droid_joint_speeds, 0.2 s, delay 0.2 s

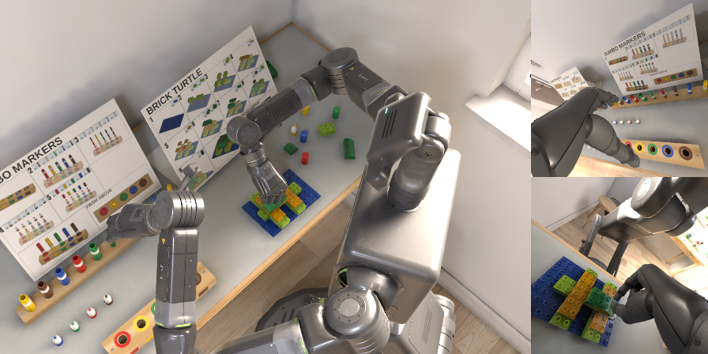R joints 51 49 -74 105 100 -86 -102, 281 -184 84, 0 4 -100, -88 48 2, 0, tips 15 38 124, 16 55 125, 6 44 68, -9 40 60, -21 40 54. L joints 66 33 -48 117 45 -107 57, 471 136 336, 0 0 -100, -100 0 0, 96, tips 15 12 123, 21 -106 124, 4 -106 125, -13 -107 122, -28 -104 102. Torso joints 371. Base. Camera 92 596 1455, 14 -51 -85, -95 -32 4

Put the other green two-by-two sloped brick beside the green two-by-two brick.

[0.00, 0.00, 0.00, 0.00, 0.00, 0.00, 0.00, 0.95, 0.000, 0.000, 0.000, 0.000, 0.000, 0.000, 0.000, 0.001, 0.010, 0.002, -0.001, 0.005, 0.000, 0.000, 0.000, 0.00, 0.00, 0.00, 0.00, 0.00, 0.00, 0.00, 0.00, 0.000, 0.000, 0.000, 0.000, 0.000, 0.000, 0.000, 0.000, 0.000, 0.000, 0.000, 0.000, 0.000, 0.000, 0.000, 0.000, 0.000, 0.000, 0.00]
